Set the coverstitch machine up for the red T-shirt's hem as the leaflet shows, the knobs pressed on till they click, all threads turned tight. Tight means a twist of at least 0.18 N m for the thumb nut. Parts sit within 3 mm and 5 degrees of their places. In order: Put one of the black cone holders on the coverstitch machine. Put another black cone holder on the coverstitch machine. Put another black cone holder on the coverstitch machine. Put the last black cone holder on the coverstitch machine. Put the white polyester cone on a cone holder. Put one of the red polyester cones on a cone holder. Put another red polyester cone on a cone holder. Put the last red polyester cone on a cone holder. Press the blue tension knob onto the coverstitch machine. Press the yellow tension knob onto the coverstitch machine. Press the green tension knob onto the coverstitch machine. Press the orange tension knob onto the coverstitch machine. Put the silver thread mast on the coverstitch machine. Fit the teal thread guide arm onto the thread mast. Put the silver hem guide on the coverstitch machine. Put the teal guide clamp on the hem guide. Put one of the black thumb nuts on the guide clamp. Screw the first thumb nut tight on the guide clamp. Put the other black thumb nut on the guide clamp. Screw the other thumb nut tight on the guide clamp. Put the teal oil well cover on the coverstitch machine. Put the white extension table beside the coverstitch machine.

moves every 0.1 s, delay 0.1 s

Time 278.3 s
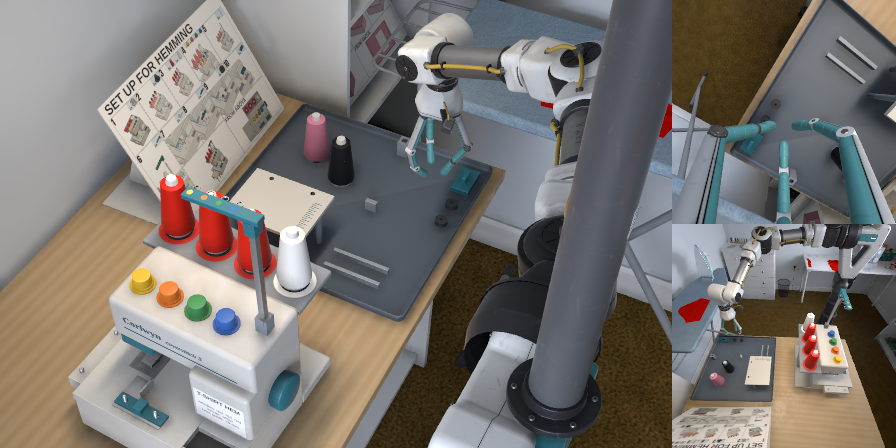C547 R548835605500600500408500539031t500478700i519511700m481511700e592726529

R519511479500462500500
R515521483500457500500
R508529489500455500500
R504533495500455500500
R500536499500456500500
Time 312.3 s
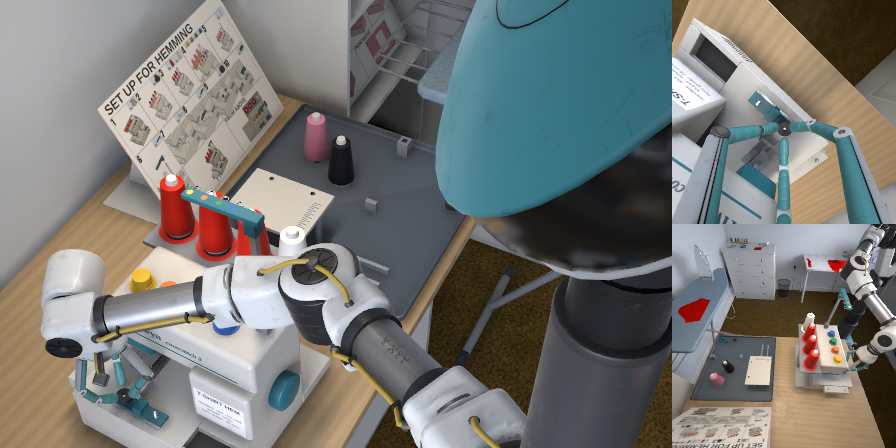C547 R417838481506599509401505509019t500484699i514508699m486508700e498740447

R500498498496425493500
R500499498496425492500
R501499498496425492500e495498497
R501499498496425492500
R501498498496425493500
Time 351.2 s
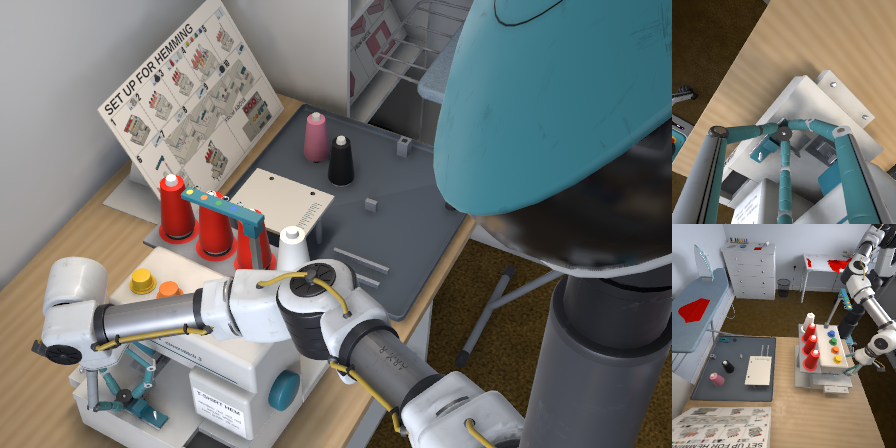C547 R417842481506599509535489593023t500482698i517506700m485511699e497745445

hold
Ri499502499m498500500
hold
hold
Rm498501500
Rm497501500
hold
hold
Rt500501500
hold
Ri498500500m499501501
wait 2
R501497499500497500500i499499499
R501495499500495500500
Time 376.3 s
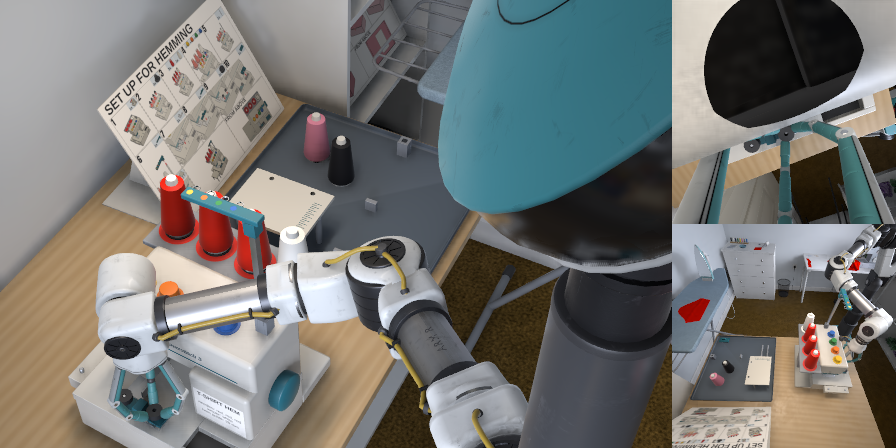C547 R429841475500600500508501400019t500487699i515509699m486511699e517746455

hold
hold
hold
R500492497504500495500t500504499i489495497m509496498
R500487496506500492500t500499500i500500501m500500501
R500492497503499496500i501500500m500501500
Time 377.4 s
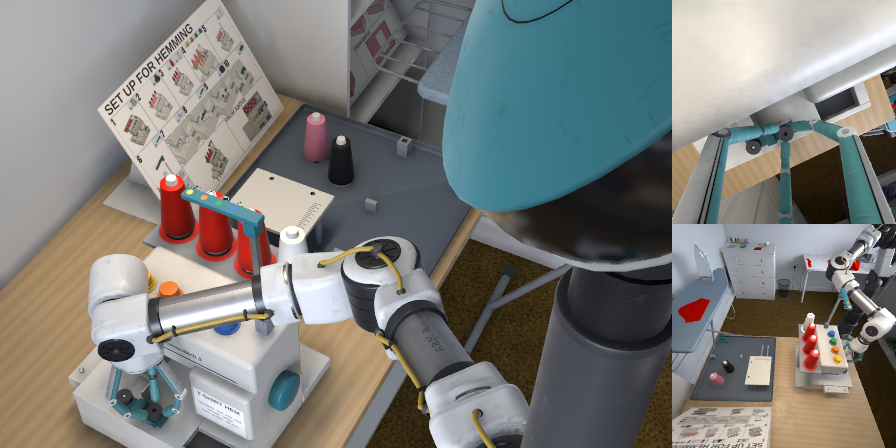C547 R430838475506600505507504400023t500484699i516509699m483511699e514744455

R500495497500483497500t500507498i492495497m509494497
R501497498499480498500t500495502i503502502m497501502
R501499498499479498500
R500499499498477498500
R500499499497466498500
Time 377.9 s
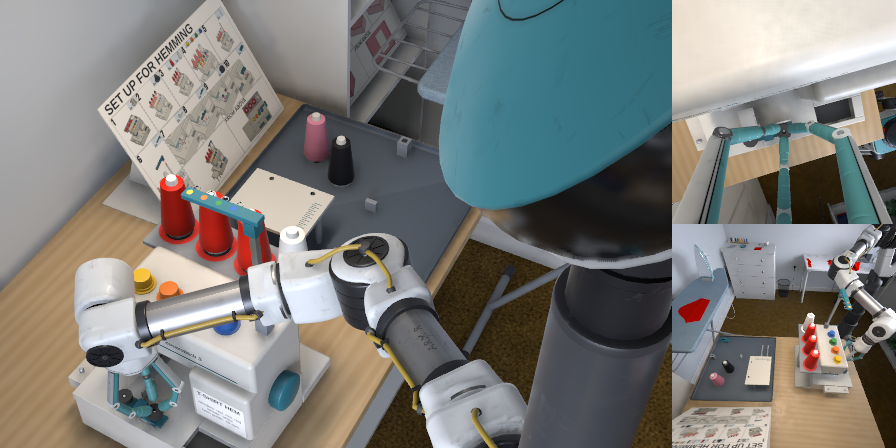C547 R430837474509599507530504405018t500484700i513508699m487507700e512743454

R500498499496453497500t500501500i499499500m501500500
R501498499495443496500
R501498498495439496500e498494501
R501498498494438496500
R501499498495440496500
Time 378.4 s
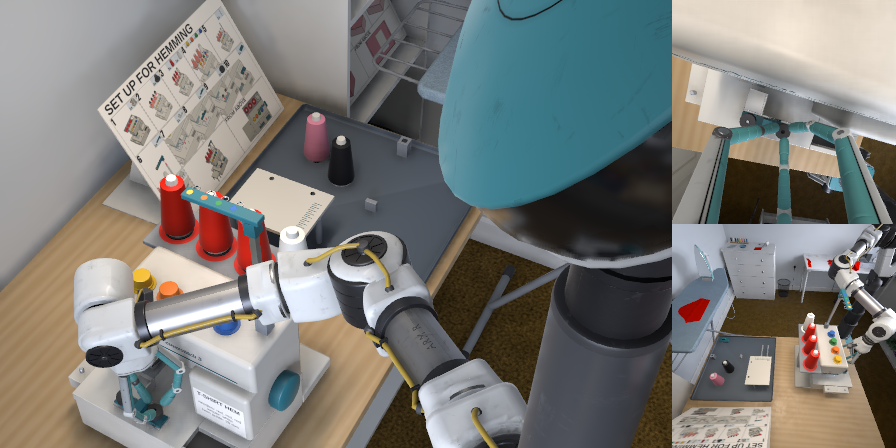C547 R430837474509599507587495452017t500485700i513507699m488508700e512741455

R501504499496456497500
R500509499498478499500
R500509499501513501500
R500505498504542503500
R501505499506563504500m499498500e499506498
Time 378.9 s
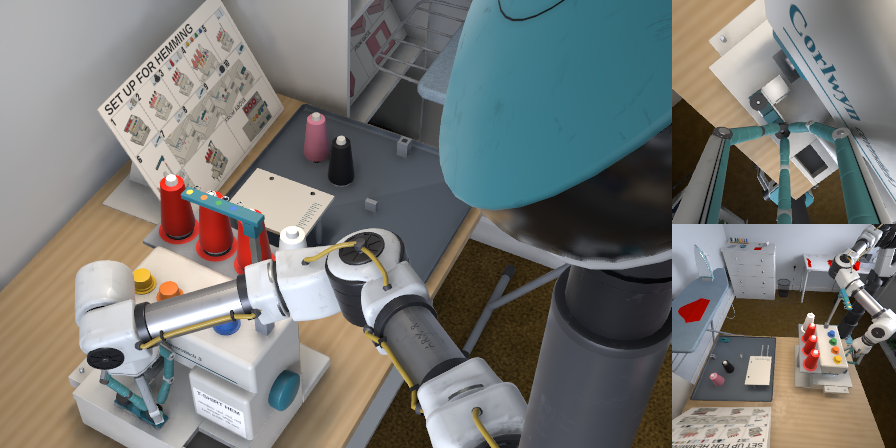C547 R430838474509599507597493478016t500486699i513507699m489509699e511742454

R501504499507572505500
R501504500507576505500m496496501
R501504500507577505500m496495502
R501504500507577505500t500498500m495495502
R501504500507577505500m495494503e500507498
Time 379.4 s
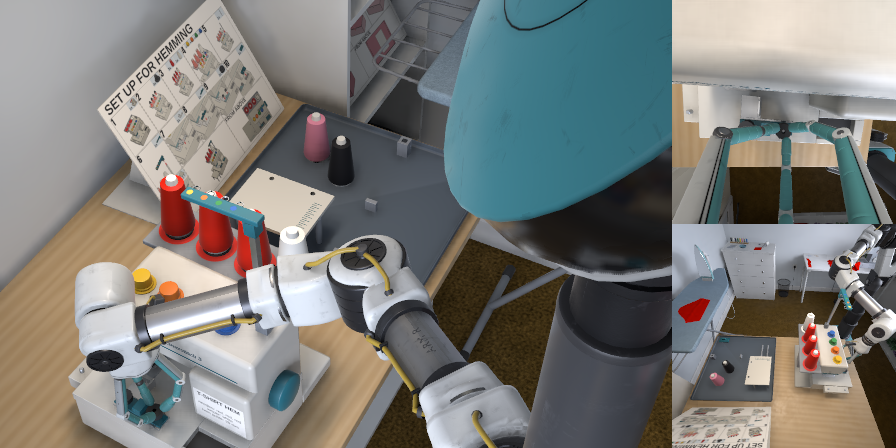C547 R430839474509599507537503407016t500486700i513507699m490510698e512745454

R502504501507577505500m493494503
R503504501507577505500t500501500m492494503
R503504502507577505500m492495503
R503504501507577504500m495498502
R502503500507576505500i499501501e500509497
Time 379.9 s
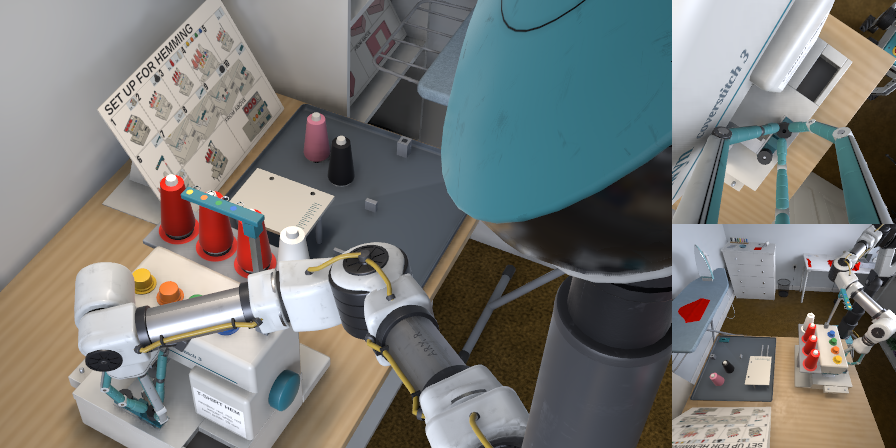C547 R430839474509599507431511428019t500485699i514505699m482504701e512747453

R501503499507576505500i498503501m503503499
R501503499507576505500i497505501m505504498
R501503500507577505500i496507502
R501503500507577505500i496508502m503501499e500510497
R501504501508577505500i496509502
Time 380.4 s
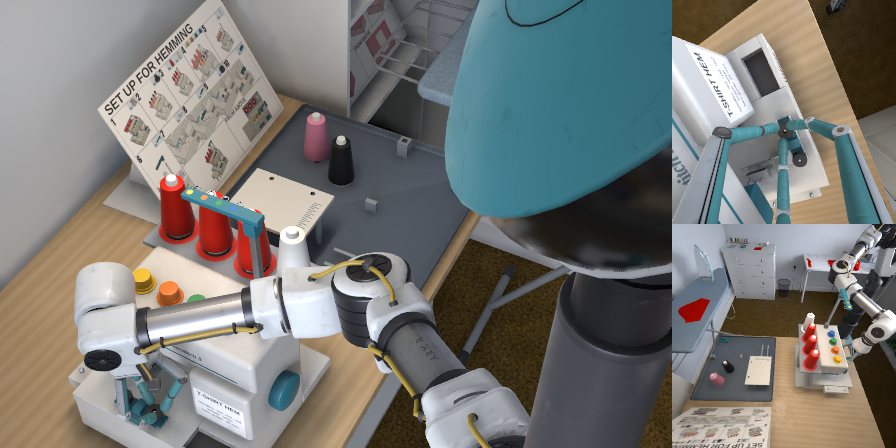C547 R430839474509599506401508513017t500485699i515503698m486507700e513751452

R501504501508577505500i496510502
R502504501508577505500i496510502e501510497
R503504501507577505500e501510497
R503503501507577505500i498507503e501510496
R503503501507577505500i499506502
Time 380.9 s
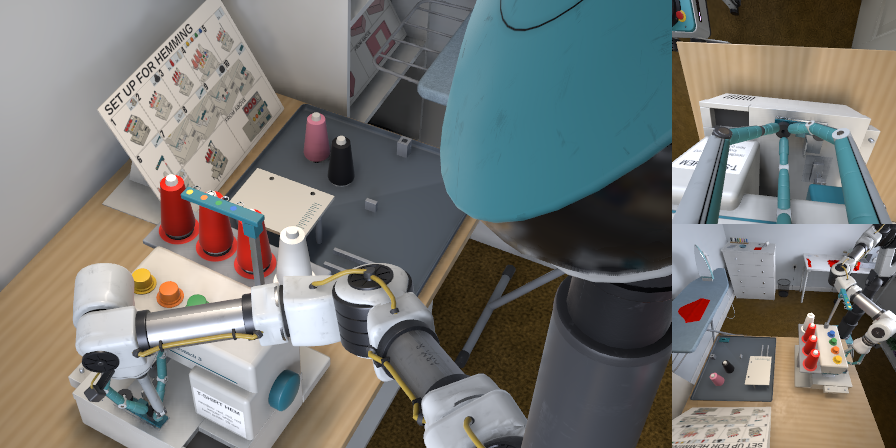C547 R429839474508599507461497592015t500485699i511508699m487507700e513754451

R504503501507577504500i500506502
R504503501507577504500e500512495
R503502500507577505500i502498499e500512495
R501502500507577505500i502494498
R501502500507573505500
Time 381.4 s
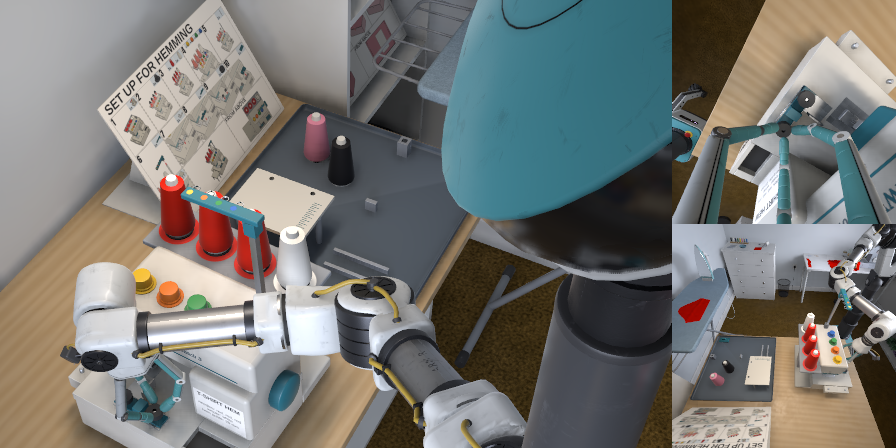C547 R430839474508599506568490573018t500484699i512511700m487507699e513758449

R502502500505554503500
Rt500502500
Ri500499500m500499500
hold
R502502500501502500500t500503500i500499500
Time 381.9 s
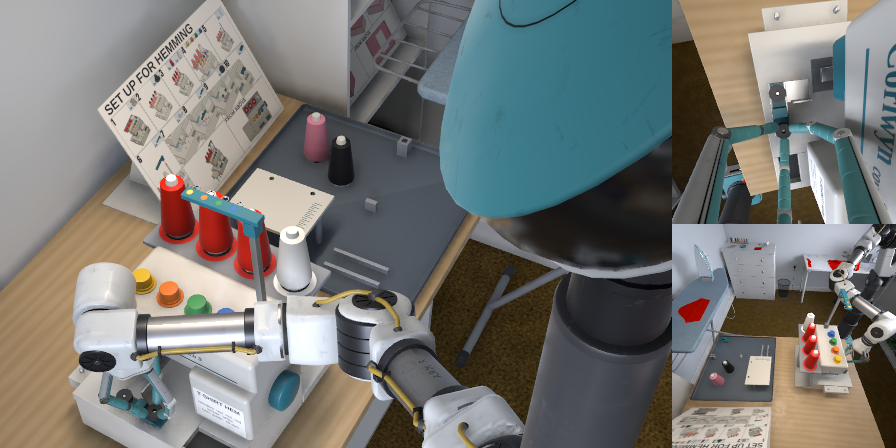C547 R429839474509599506593490535018t500484700i513508699m488508699e513761448

Ri500498500
Rm499498500
Rt500503499
R502499501t500501499i502500500m498498500
R502494500
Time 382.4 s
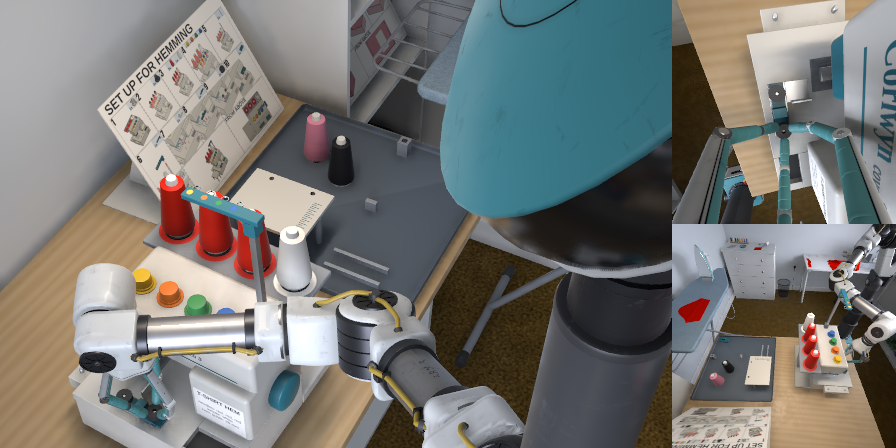C547 R429839474508599507593490534018t500484700i513508699m487508699e513761448

R502491500499489499500m498498500e500492504
R502492500498467497500m498499501e500488506
R501494499496446496500m500501500
R501497498494432495500t500499500i500501500
R500498498493427495500m501501500
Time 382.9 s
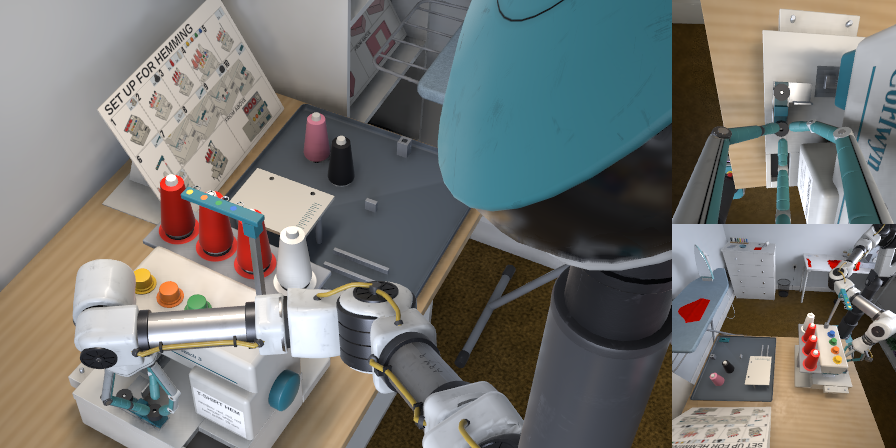C547 R430837474509599507575488565019t500485699i515508699m485507700e513758450

R500498499493426495500
R501498499493426495500t500499500e499489504
R501498499494426495500
R501498498494425495500
R500499498493425495500
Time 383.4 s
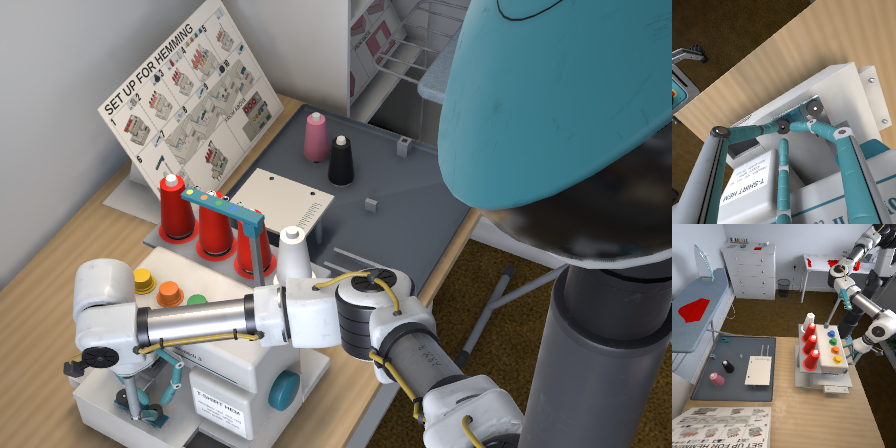C547 R430837474509599507483495598020t500483699i515508700m486508700e514754451

R501499498493425494500e497489503
R500498499493426494500
R501498499494426495500
R501498499493426495500
R501499499493425495500
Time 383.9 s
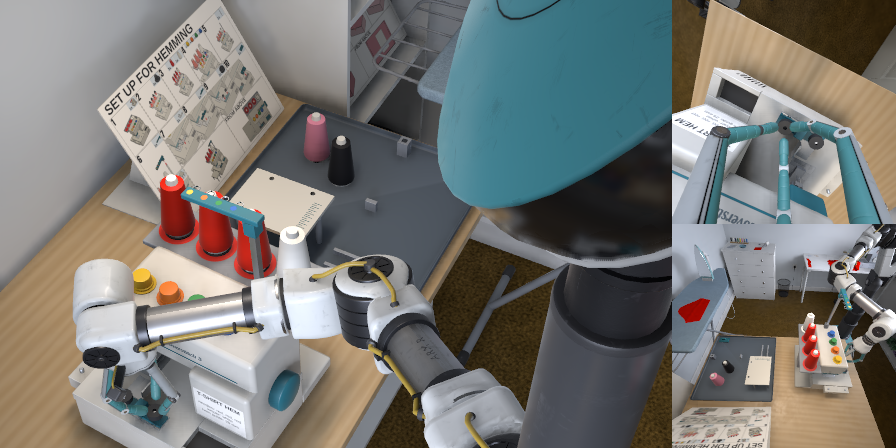C547 R430837474509599507407506536020t500483699i515508700m486508700e513750453

R500498499493425495500e497491502
R500499498494425495500
R501498498494425495500
R501498498494425495500
R501498498493425494500
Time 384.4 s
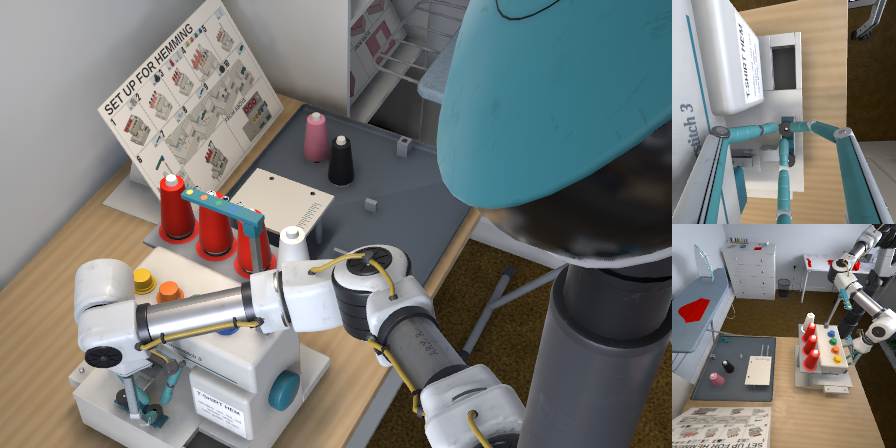C547 R430837474509599507422511438020t500483699i515508700m486508700e513747454

R500499499494425494500e496492501
R500499500493426495500
R501499500493426495500
R501498498493426495500
R501498498493425495500t500501500i498499499m503499499
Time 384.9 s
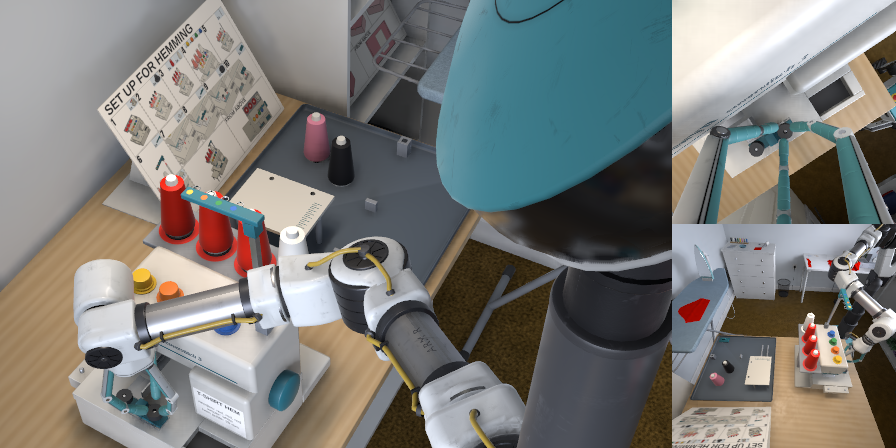C547 R430837474509599507513506401020t500483699i515508700m486508700e512744454

R500498498493425495500t500507498i490494497m510494497e497494500
R501499499494425495500t500501499i498499499m503499499
R500498499494425495500t500507498i491495497m509495497
R501501498495437496500t500498502i504502502m495503502
R500507498496459497500
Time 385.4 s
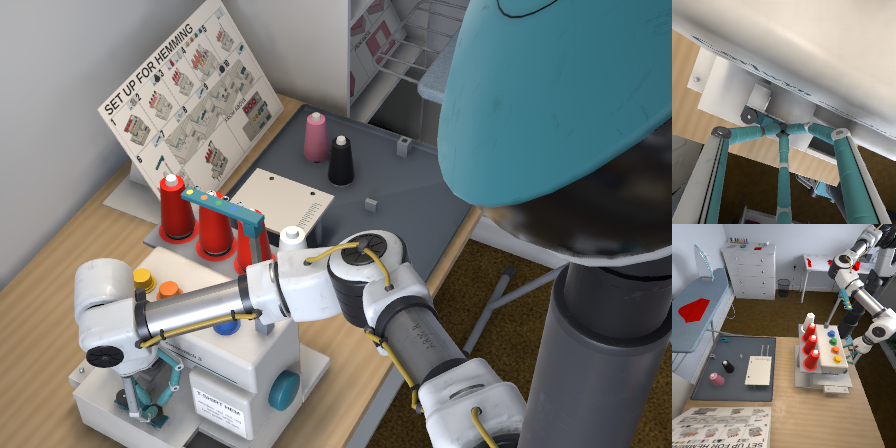C547 R430837474509599507595494468004t500489698i507504697m494504697e512742455

R500509498499493499500
R500507498503528502500e497504498
R501506499505554504500t500499500e499505499
R501505500506569505500m496499502e500506499
R502505500507574505500m495500503e501508498
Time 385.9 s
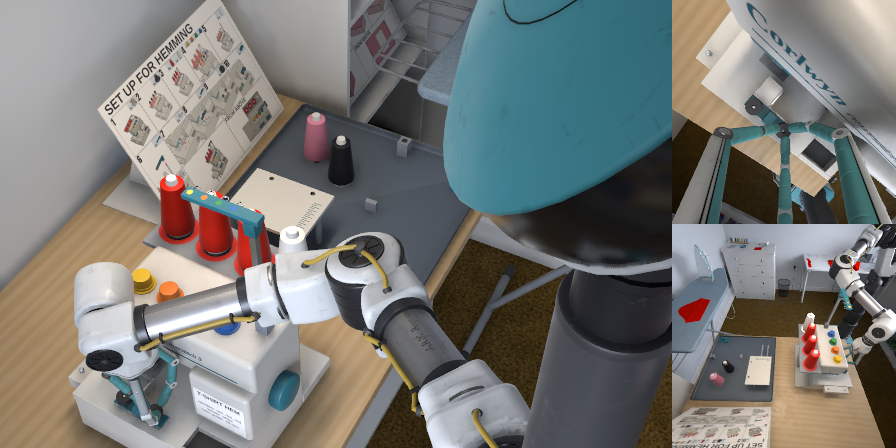C547 R429839474508599507582497442014t500486700i512507699m492508697e511743454

R502505500507576505500m493499503e501509498
R502505500507576505500m492499503e501509498
R502505500507577505500m491498504
R502504500507577505500m490499504
R502504500507577504500m488499505
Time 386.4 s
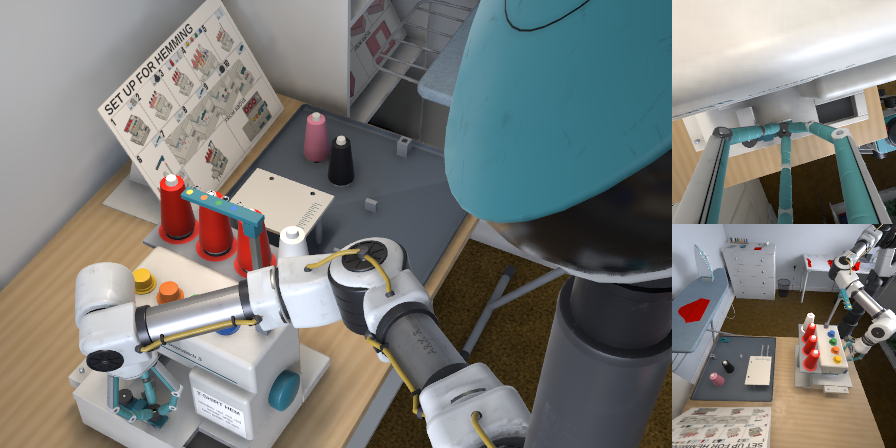C547 R429839474508599507503506400013t500485700i512507699m493508697e512745454

R502504501507577504500m487499505
R502505501507577505500m486499505e500509497
R502505501507577505500m485499505e501507498
R503505501507577505500m485501505
R503505501507577504500i501500500m485502505
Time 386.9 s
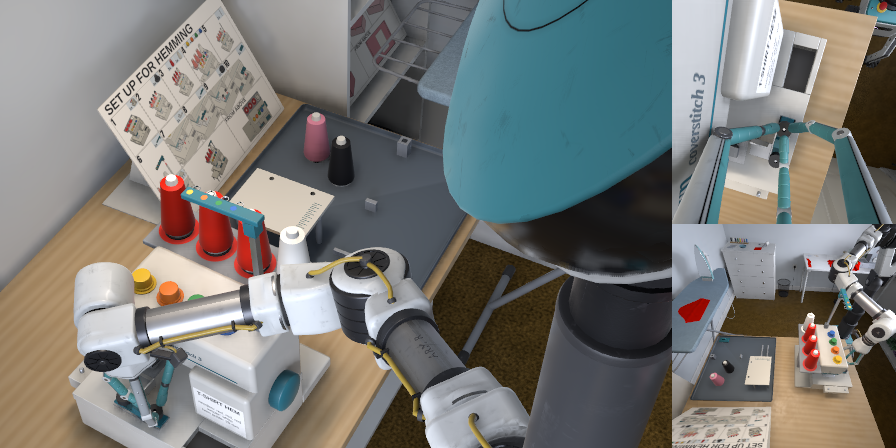C547 R429839474508599507410510457020t500485700i513507698m480506702e512748453

R503504501507577504500m503502499
R502503500507577505500i500502502m509501497
R502503500507577505500i499505502m509500497e501509497
R502503500507576505500
R502503500507576505500i498507503
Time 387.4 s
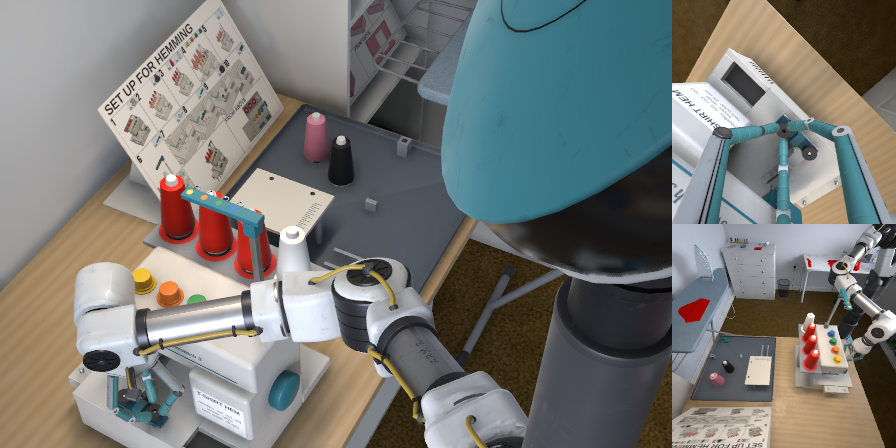C547 R429839474508599506412504547017t500485700i514503698m486507700e513752452

R502503500507577505500m501500500
R503504500507577505500i499508503
R503504501507577504500e500511495
R502503500507577504500i500505501e499510495
R502503500507577504500i499501500
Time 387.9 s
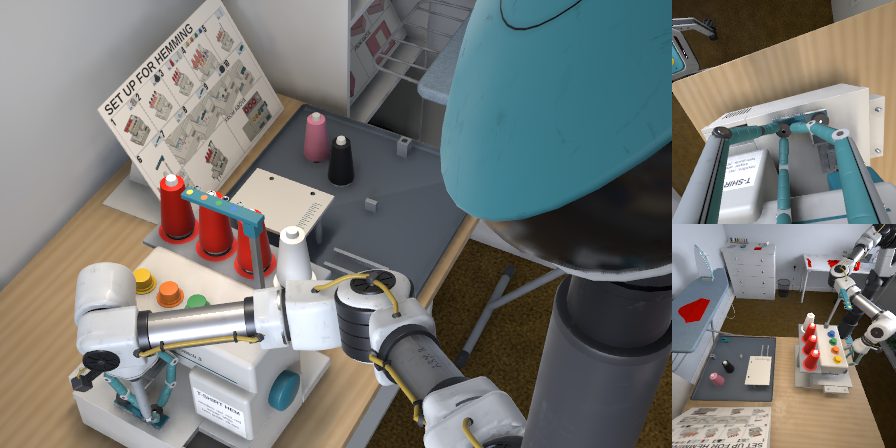C547 R429839474508599506495494600018t500485699i513511701m487507700e513756450

R502503500508577505500i499500499
R502503501508577505500i499498499
R502503500508577505500i500496499e500514493
R502503501506564504500i500496499
R502503501504542502500
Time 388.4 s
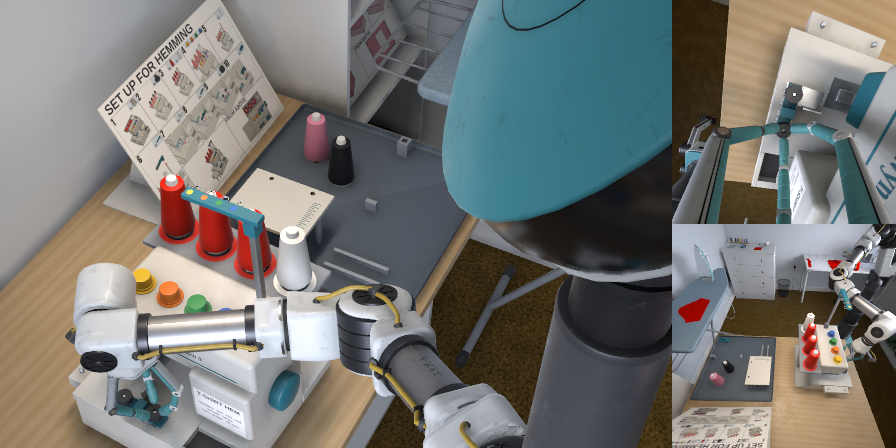C547 R429839474508599507583490554017t500486699i513509700m487507700e513761448

Ri500499499
hold
Rt500499501
R503503500501502500500
hold
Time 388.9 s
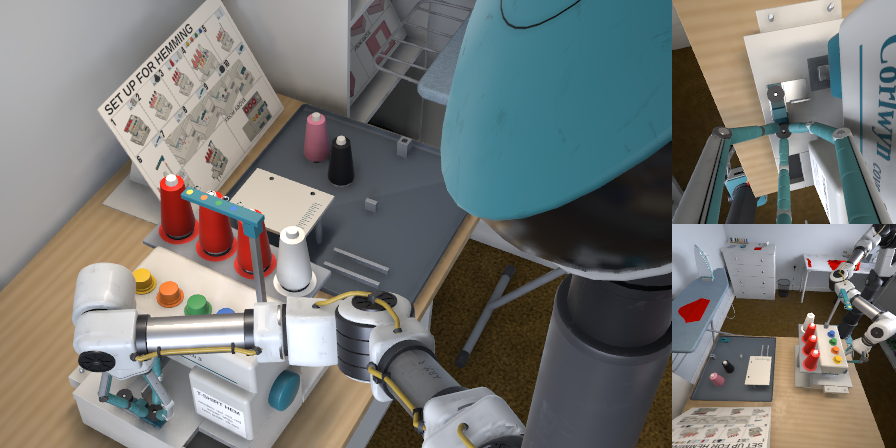C547 R429839474508599506595490531017t500486699i513508699m487508700e513761448

hold
Rm501499500
R502502501t500497501i502501500m499500500
R502497501
R502493500500497499500i501500500
R502492500498478498500t500498500m499501500
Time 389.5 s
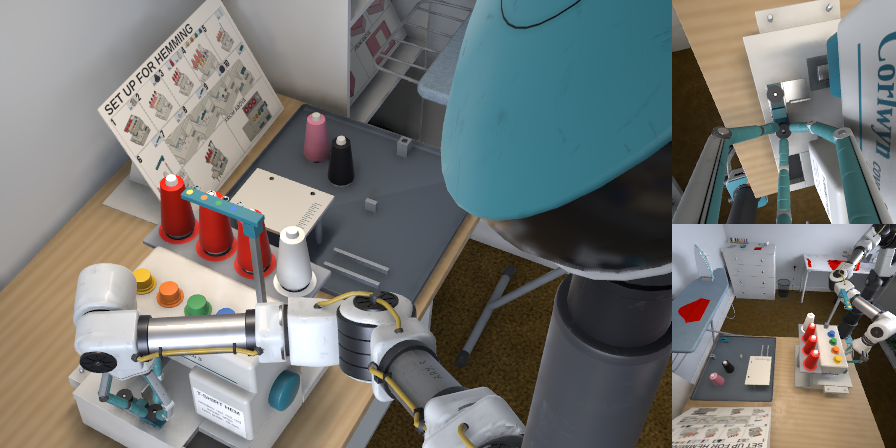C547 R429839474508599507595490530020t500483700i514509699m486507699e513761448

R502493499497456496500
R501496499495437495500t500500499e499487506
R500497498494429495500t500501500e499486506
R500498498493426495500
R501498498493425495500t500501500
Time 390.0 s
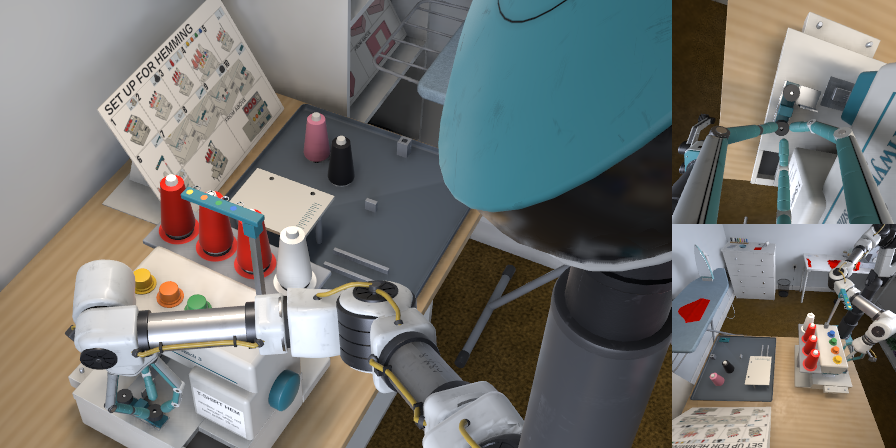C547 R430838474509599507555489583021t500483700i514508699m485508699e513757450

R501498499493425495500
R501498499494425495500e499488505
R500498499494425495500
R501499498494425495500
R501499498493425494500
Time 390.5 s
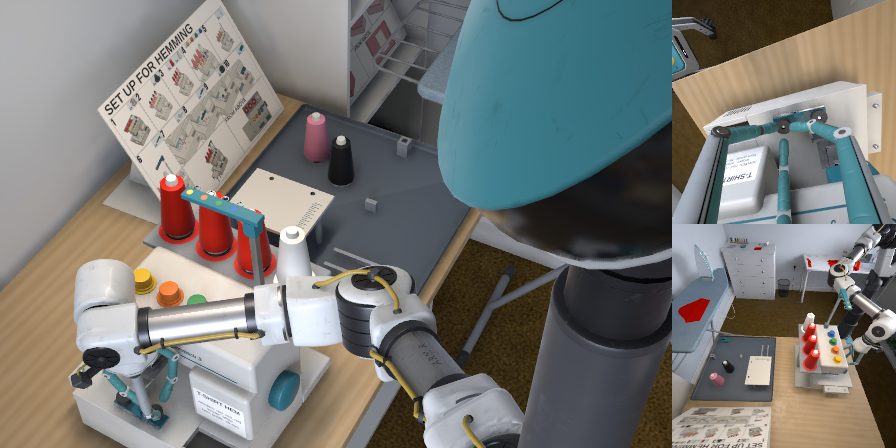C547 R430837474509599507456497590020t500484700i514508699m485508699e514753452

R501499498493425494500
R500498499493425494500e497490502
R500498499493425495500
R501498499493425495500
R501498499493425495500
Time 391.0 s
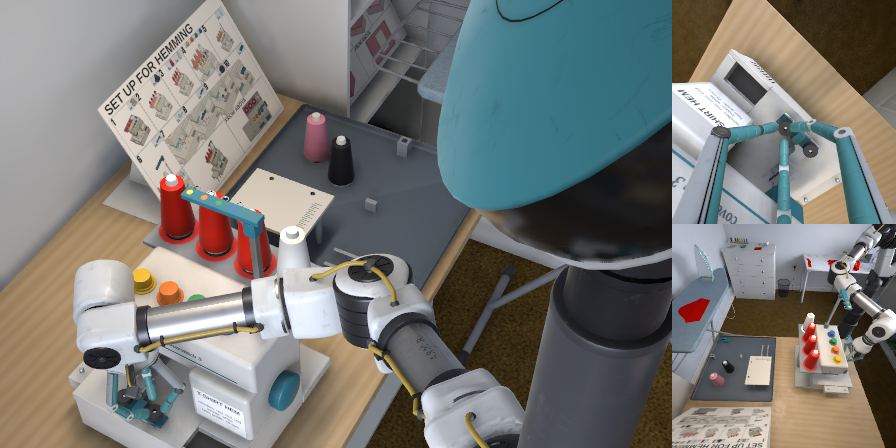C547 R430837474509599507400509498020t500484700i514508699m485508699e513749453

R501499498494425495500e498492502
R500498499494425495500
R500498499494425495500
R500499498493424495500
R501499499494424494500e497493501
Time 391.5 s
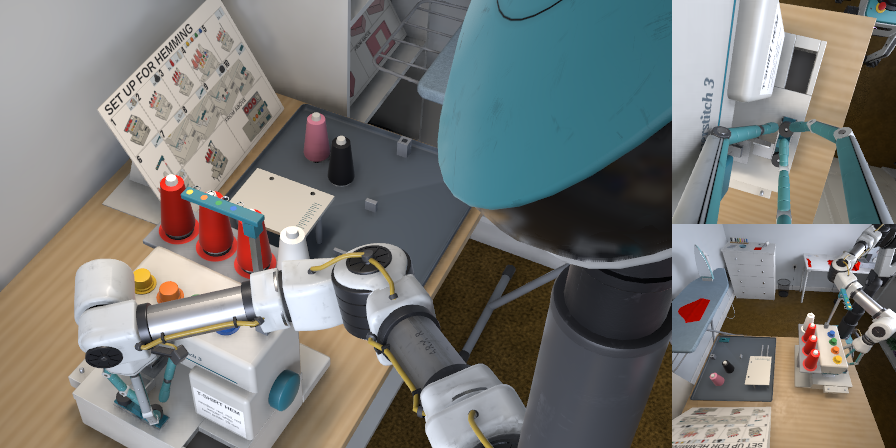C547 R430837474509599507443511419019t500485699i514508699m485508699e513746454

R501498500493424495500
R501498499493425495500
R501498498493425495500t500502500i498499500m502499500
R500499498494425495500t500505498i494497498m506497498e497494501
R500499498494425495500t500501500i499499500m502499500
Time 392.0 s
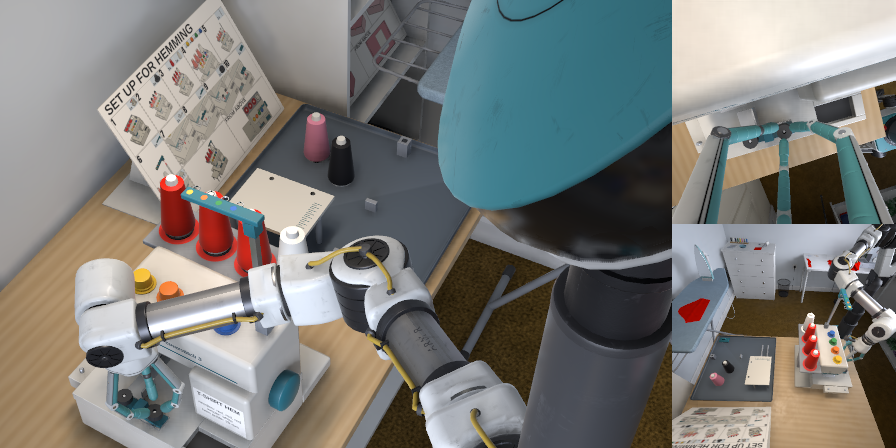C547 R430837474509599507542502409017t500485699i513507699m487508699e512744454

R501499498494425495500
R501499498494429495500i502501501m498501501
R501504499495448496500
R500508499498473498500
R500508499501511501500e496503498
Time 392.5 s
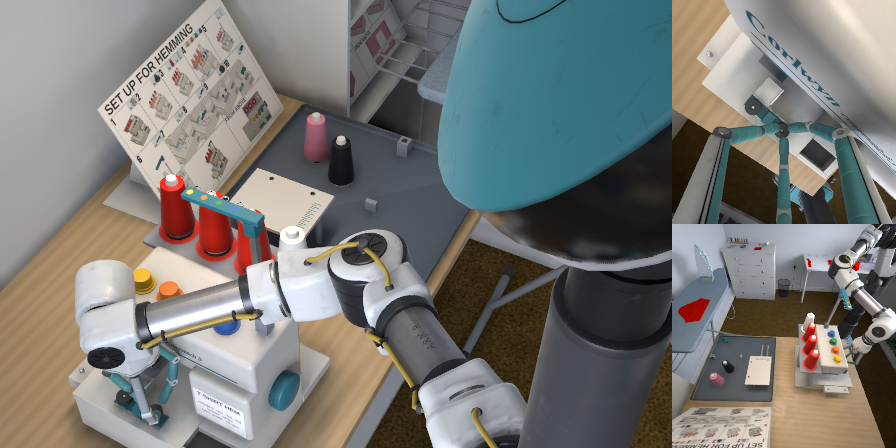C547 R430838474509599507597493478016t500485699i512507699m488507699e512742454

R501506499504542503500
R502505499506563504500
R501505500507572505500m497498502
R501505500507575505500m496497502
R501505500507576505500m494496503e500509497
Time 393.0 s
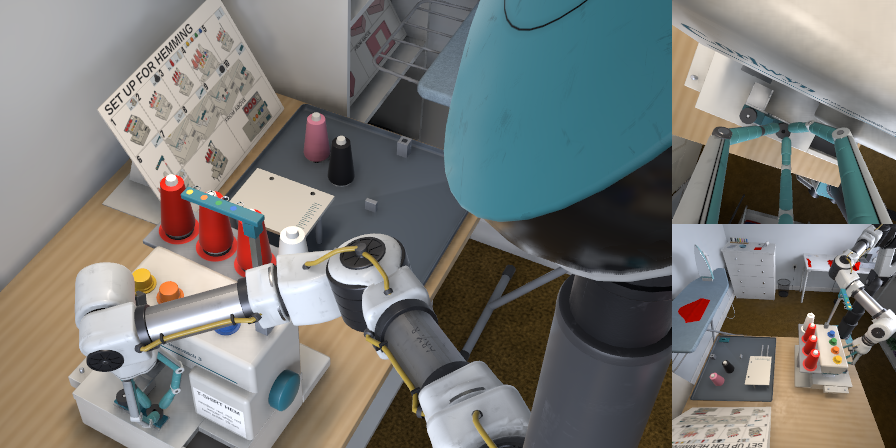C547 R430839474509599507568499427015t500485699i512507699m491510698e512744454

R502505501507577505500e500507498
R502505501507577505500m492495504
R502505501507577505500m491496504
R503505501507577504500m490496504
R503505501507577504500m489497504
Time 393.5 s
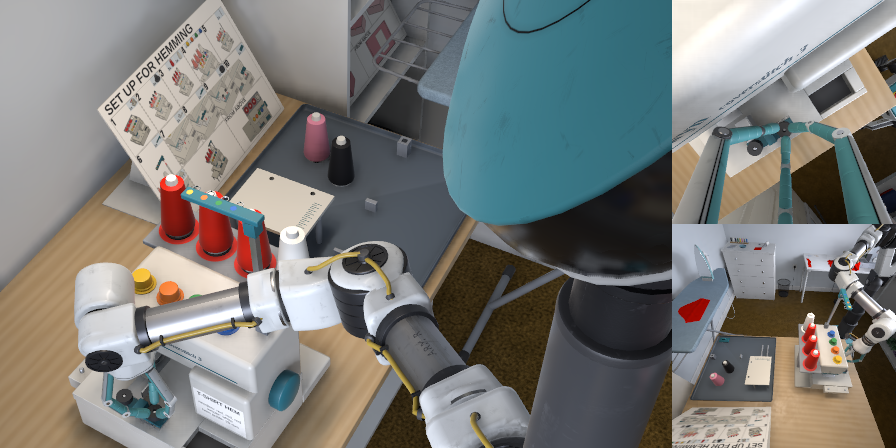C547 R429839474508599506462509408014t500485699i512507699m491507698e512747453

R503505501507577504500m489498504e500509497
R503504500507577505500e499508498
R503503500507577505500m502502499
R502503500507577505500i499502502m506503498
R502504501507577505500i499503502
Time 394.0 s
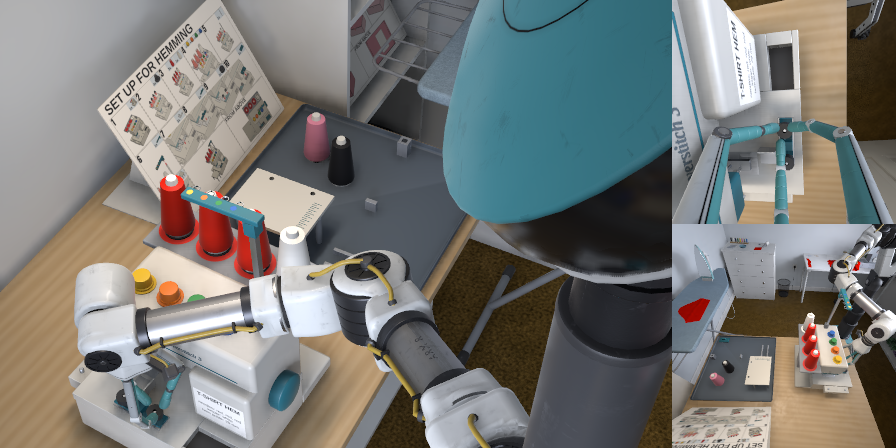C547 R429839474508599506403510477018t500485699i513505698m483506701e513750452

R502504500507576505500m503501499
R502504501507576505500i498506503e500509497
R502504501507577504500
R503504501507577504500i499507503
R503504500507577504500i499508503
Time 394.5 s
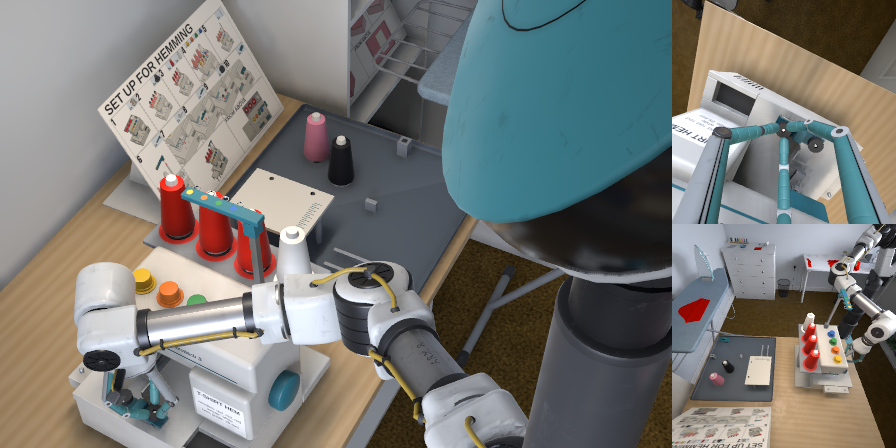C547 R429839474508599506430501572016t500485699i512504699m487508700e513753451

R503504501508577504500i500509503
R504504500507577504500e500512495
R504504500507577504500i502507502e500512495
R504504500507577505500i503506502e500511496
R503504500507577505500i504506502
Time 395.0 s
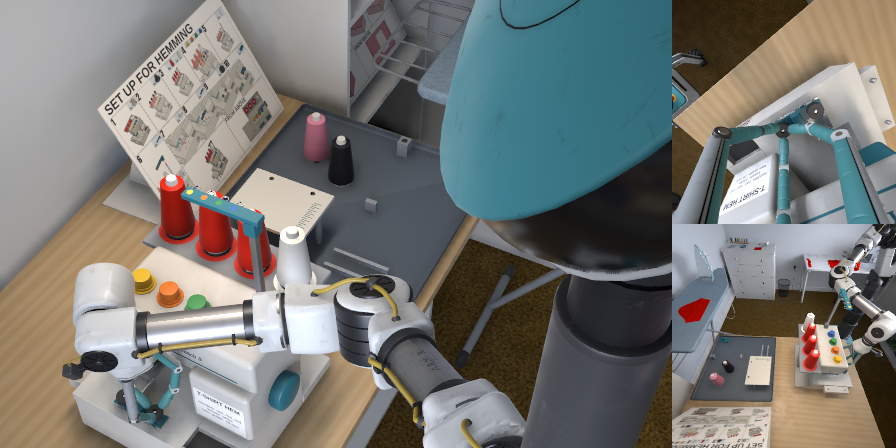C547 R429839474508599506536491593015t500486699i510508699m487508700e513758450

R503503500507577505500i504505502
R502503500506573504500i503501501
R502502500505553503500i500496499
R502502500503531501500i499495498m500499500
hold
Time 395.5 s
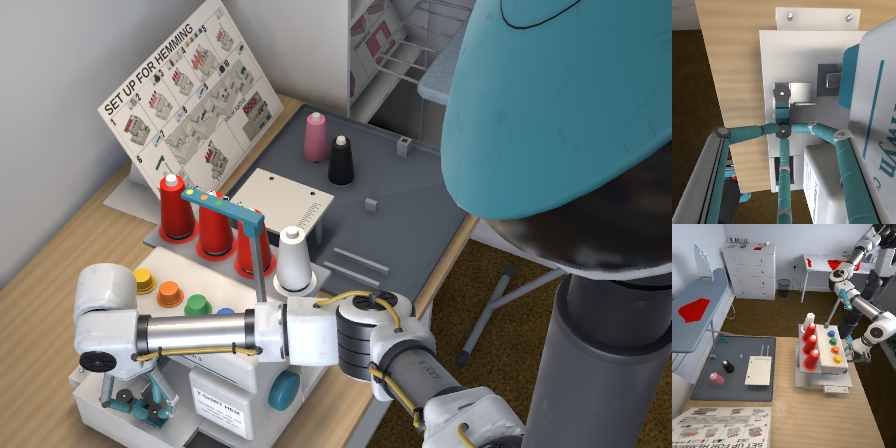C547 R429840474508599506593490536019t500485699i514510701m487509699e513762447

Rm500498500
Rt500501500
hold
Rt500502500m500498500
R502499500t500500501i501500500m498499500
R502494500
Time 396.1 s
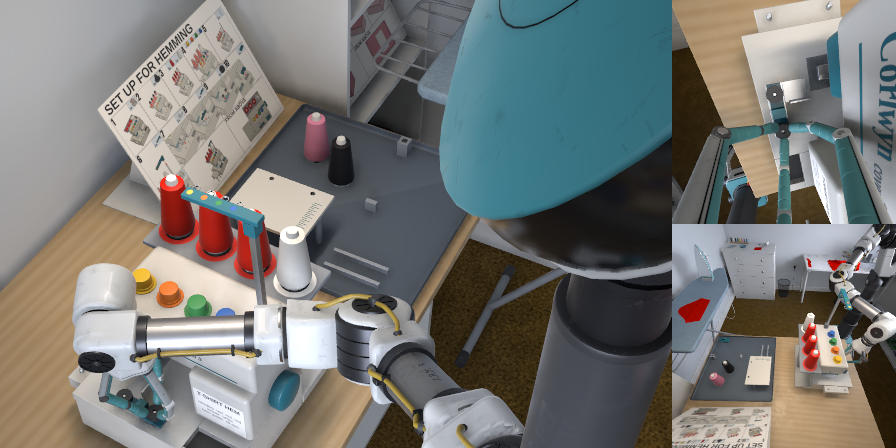C547 R429839474509599506595490530018t500484700i513508699m487508699e513762447

R502492500500489499500e501493504
R502492499498467498500t500500499e501489506
R501494499496445496500m500501500e500486507
R501497498494432495500
R500498498493427495500
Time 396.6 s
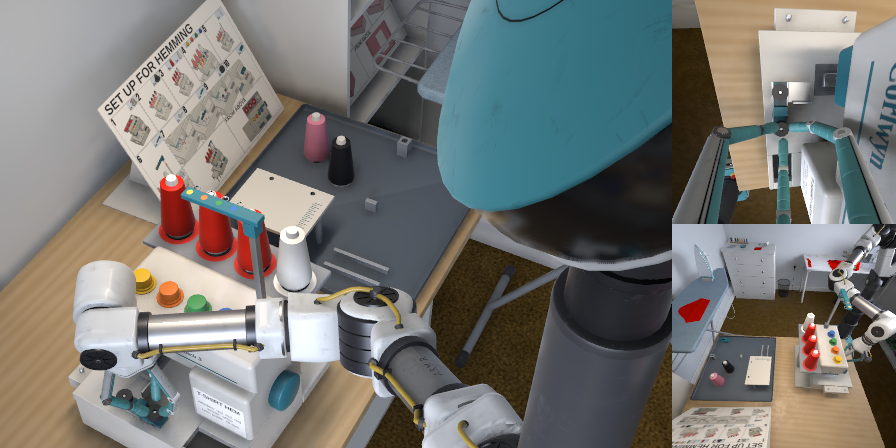C547 R430838475509599507577489562019t500484699i514508699m486508699e513759449

R500499498493426495500
R500498499493425495500
R501498499493425495500e499488504
R501498499494425495500
R501498499494425495500
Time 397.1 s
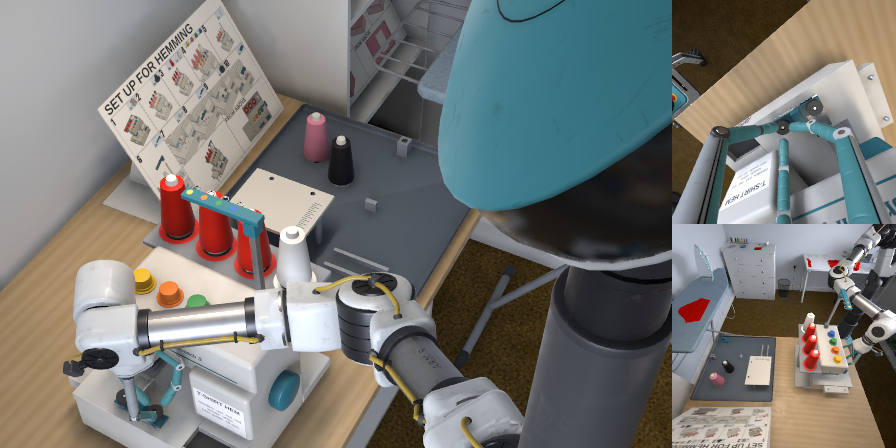C547 R430838474509599507476496597020t500484699i514508699m486508699e514754451

R501499498494425495500
R501498498493425494500e497489503
R500498498493425494500
R500498499493425494500
R500498499493425495500
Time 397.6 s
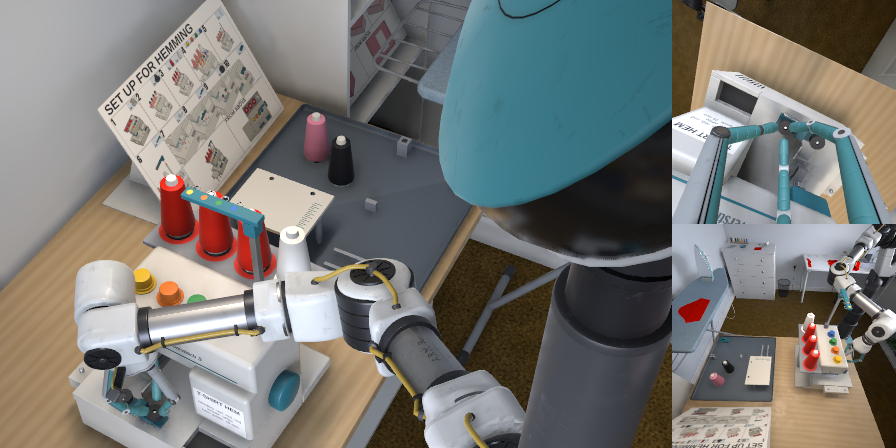C547 R430838474509599507408506539020t500484699i514508699m486508699e513751452

R501499499493425495500
R501498499494424495500e498491503
R501498498494424495500
R501498498494425495500
R500498499493425495500
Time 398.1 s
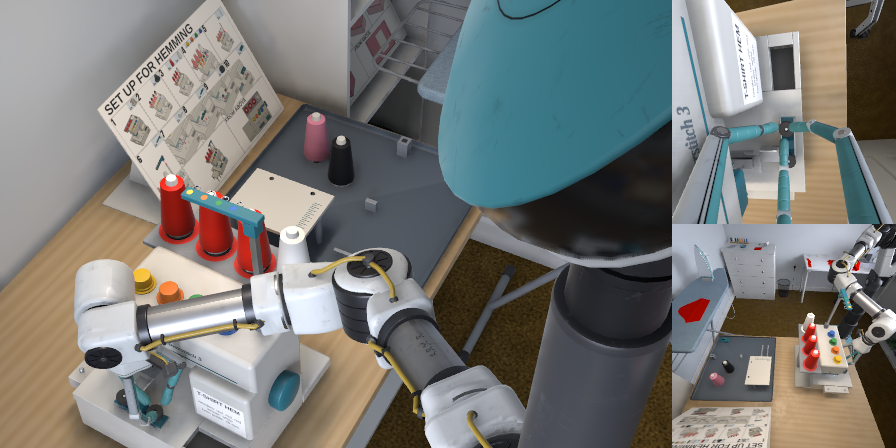C547 R430838474509599507421511440020t500484699i514508699m486508699e513747453

R500499498493425494500
R501499500493425494500e497492501
R501499500493425495500
R501498499493425495500
R501498498493424495500t500502499i497498499m503499499
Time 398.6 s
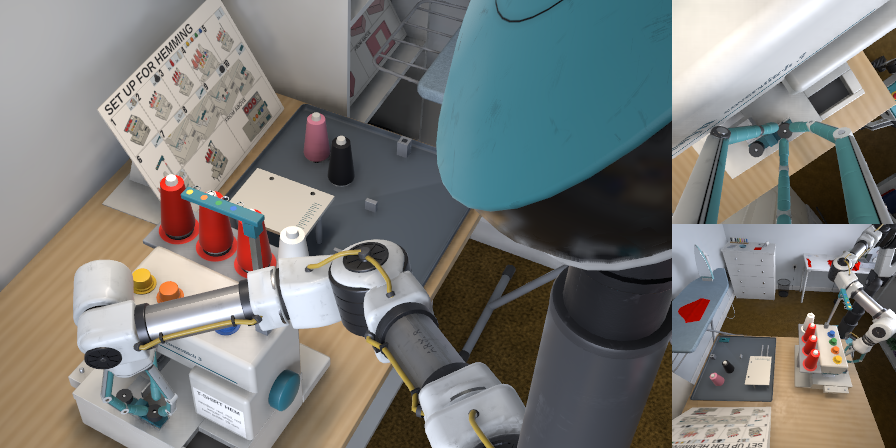C547 R430838474509599507522505403020t500484699i514508699m486508699e512745454

R500498498493424495500t500508497i490494496m510494496e497492501
R500499498494425495500t500502500i497498499m503498499
R501499499494425495500t500507498i491495497m509495497
R501501498495437496500t500496502i506503503m495503503
R501507498496459497500t500496502
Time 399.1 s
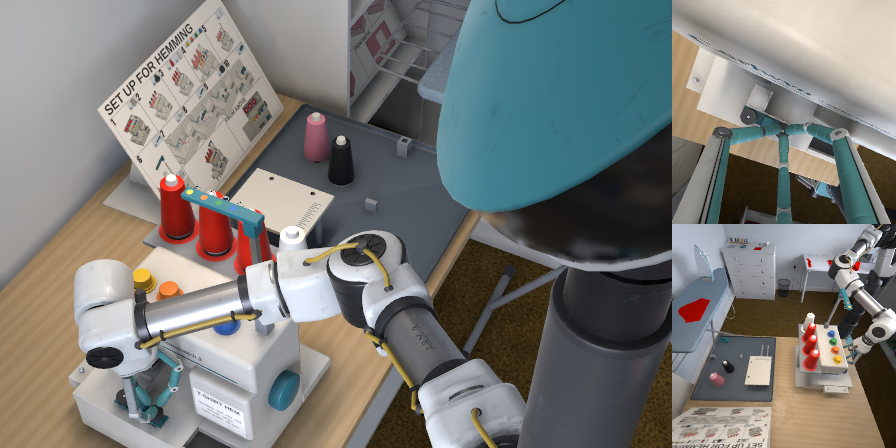C547 R430838474509599507591495459002t500491697i505503697m494503697e512742455

R500509498499493499500
R500508498502528502500i502502500
R501506499505554504500e499507498
R501505500507568505500m496499502e500507498
R501505500507574505500m494499502e500507498
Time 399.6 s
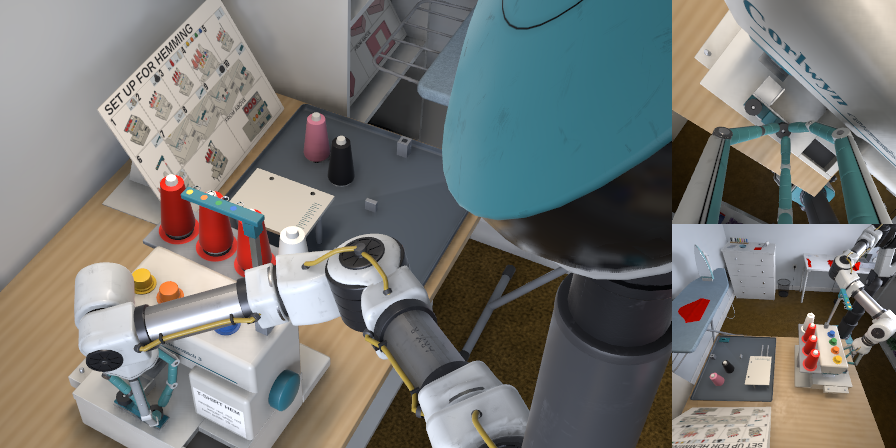C547 R430839474509599507587496450015t500485700i513507699m492509698e511743454

R501505500507576505500m493498503e500509497
R502505500507577505500m493499503e501510497
R502504500507577505500m491500504e501510497
R502504500507577505500m490500504e501509498
R502504500507577505500m489500505
